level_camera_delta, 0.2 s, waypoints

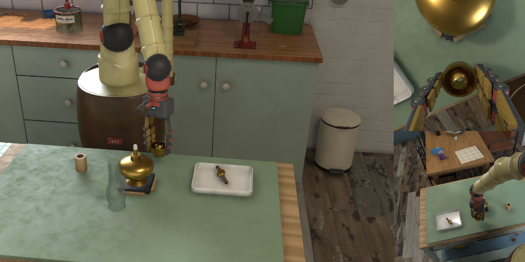R -107 822 1402, 0 100 0, -86 0 50, 56. Camera 914, 1 48 88, 100 -2 0

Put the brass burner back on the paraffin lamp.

R501492499501507501490
